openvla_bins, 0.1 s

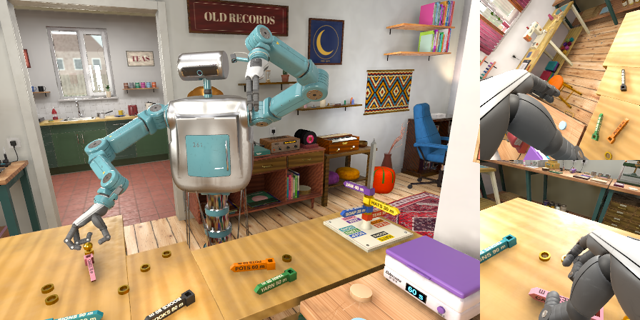R -455 270 859, 30 92 -24, -87 16 -47, 28, tips 16 17 107, 16 77 107, 6 43 75. L 41 -166 848, 4 96 26, 10 -26 96, 96, tips 15 12 123, 21 -106 124, 4 -106 125. Base. Camera 559, -3 -96 -26

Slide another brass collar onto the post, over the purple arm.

128 128 128 128 128 128 75 128 128 128 128 128 128 128 128 128 128 128 128 128 128 128 255 128 128 128 128 128 128 128 128 128 135 114 128
